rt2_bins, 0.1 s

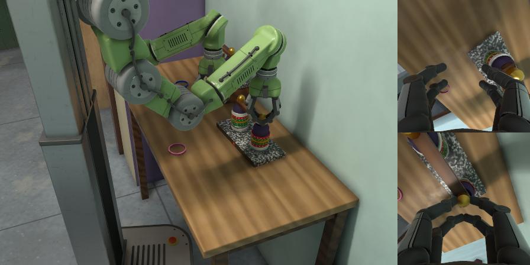R 458 6 945, 0 0 -100, 98 -20 0, 17, tips 19 -17 145, 18 17 145, -18 5 141, -18 -5 141. L 320 167 940, 0 0 -100, 95 -30 0, 65, tips 18 41 146, 18 -40 146, -18 -41 147, -18 40 147. Base. Camera 202 -999 1617, 5 82 -58, 100 -7 -2

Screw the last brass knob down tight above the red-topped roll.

0 128 128 128 128 128 136 244 128 124 129 128 134 130 128 132 130 128 124 130 128 128 128 128 128 128 122 128 128 128 128 128 128 128 128 128 128 128 128 128 128 128
